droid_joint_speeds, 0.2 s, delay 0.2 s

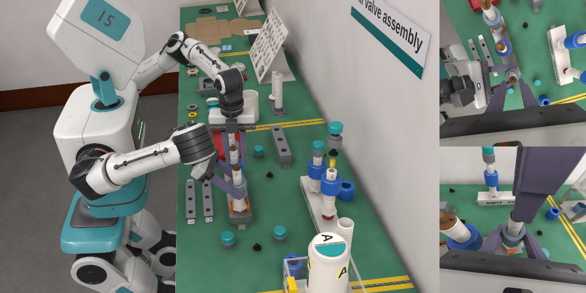R joints 114 14 -117 133 -122 92 -44, 441 -102 126, 72 -19 -67, -26 -97 0, 55. L joints 125 -10 -107 64 131 -87 148, 434 -100 242, 0 0 -100, 99 -16 0, 35. Torso joints 289. Base. Camera 393 -1103 994, 0 82 -57, 99 -5 -8

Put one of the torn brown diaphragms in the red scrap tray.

[0.00, 0.00, 0.00, 0.00, 0.00, 0.00, 0.00, 0.63, -0.04, 0.01, -0.02, 0.06, -0.03, 0.06, 0.03, 0.73, 0.000, 0.000, 0.000, 0.00]
